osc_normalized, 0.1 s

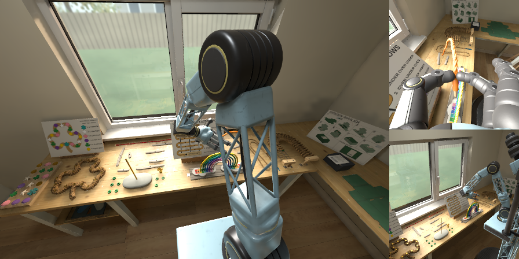R 578 -76 337, 12 -85 -51, -99 -15 0, 2, tips 0 -11 159, 30 95 176, 0 15 161, -30 95 177. Base. Camera 24 188 906, 75 -14 -65, -19 -98 0

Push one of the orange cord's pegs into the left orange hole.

[-0.012, 0.080, -0.100, -0.074, -0.012, 0.003, 1.00, 0.000, 0.000, 0.000, 0.000, 0.000, 0.000, 0.000, 0.000, 0.000, 0.000, 0.000, 0.000, 0.000, 0.000, 0.000]
